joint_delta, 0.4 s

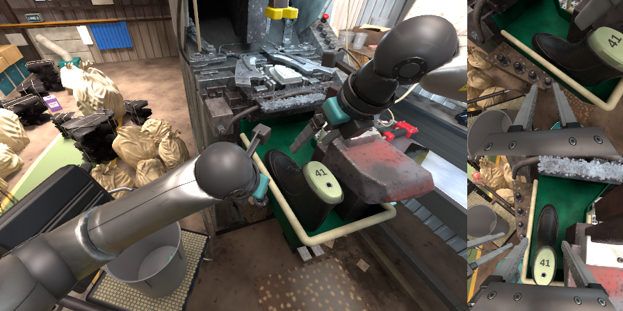R joints 60 87 -48 135 -101 82 46, 357 -289 1071, 42 1 -91, 2 -100 0, 70. L joints 52 6 -71 115 -149 91 43, 353 -164 980, 42 -42 -80, -71 -71 -1, 31. Torso joints 290. Camera 89 -26 1345, 70 -23 -68, -31 -95 0

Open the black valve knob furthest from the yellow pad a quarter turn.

R500499500499500501500500 L498491494489495499504500
